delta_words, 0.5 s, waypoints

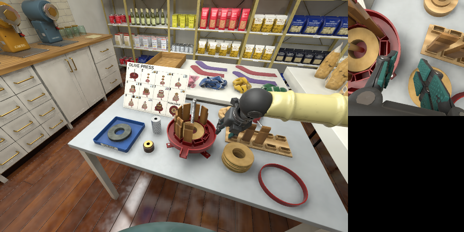R 223 448 438, -6 91 42, 95 18 -26, 46. Head 11 40. Camera 1353, 0 64 77, 100 0 0

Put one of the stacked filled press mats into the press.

R right 99 down 28 near 39 ccw 16 E501500
